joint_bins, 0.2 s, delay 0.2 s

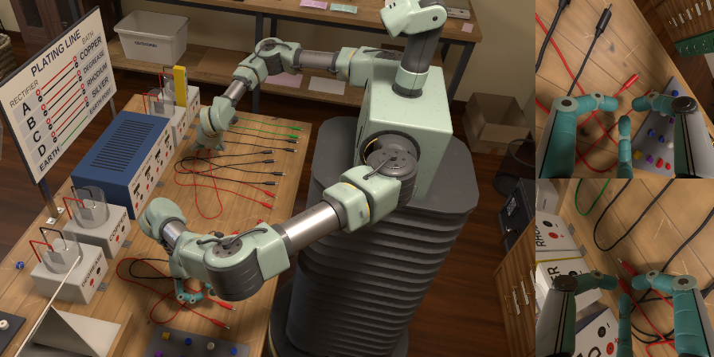R joints 82 20 -106 89 96 -116 4, 576 -191 883, 28 -49 -82, -24 80 -56, 23, tips 0 -19 132, 17 10 133, -16 10 133. L joints 84 49 -107 91 137 -118 64, 400 359 882, -48 16 -87, -83 25 50, 22, tips 0 19 132, 17 -9 133, -17 -10 133. Torso joints 407. Base. Camera 194 903 1829, 11 -71 -69, -98 -20 6

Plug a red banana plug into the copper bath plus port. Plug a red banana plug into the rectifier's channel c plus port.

128 127 128 126 129 127 127 41 128 128 128 128 128 128 128 128 128 128 127 127 125 130 127 127 41 128 128 128 128 128 128 128 128 128 128 128 128 128
